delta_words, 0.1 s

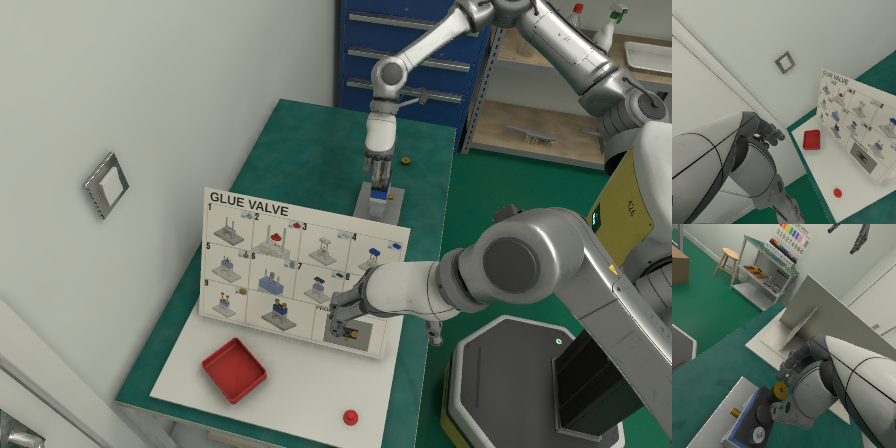R 126 802 834, 0 100 0, -20 0 -98, 32, tips 15 27 134, 26 75 136, 7 75 135, -11 43 71. L 81 550 297, 0 100 0, 97 0 -23, 104, tips 9 10 133, 25 -112 135, 7 -113 135, -11 -113 131. Base. Camera 963, 2 77 64, 100 -2 0

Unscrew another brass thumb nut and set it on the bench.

R right 1 near 1 tipaway 0 close 9t501505500i499495500m500495500r500500500 L right 1 tipaway 0
